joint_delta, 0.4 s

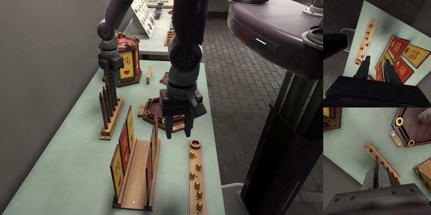R joints 12 74 18 55 0 32 -56, 541 -291 149, 1 0 -100, -69 72 -1, 13. L joints -9 39 32 105 0 3 -84, 375 140 230, 1 0 -100, 100 -4 1, 40. Torso joints 977. Base. Camera 510 582 646, -16 -79 -59, -98 19 1

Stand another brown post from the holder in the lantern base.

R500448512540500500499487 L500500500501500499500500 B500500500
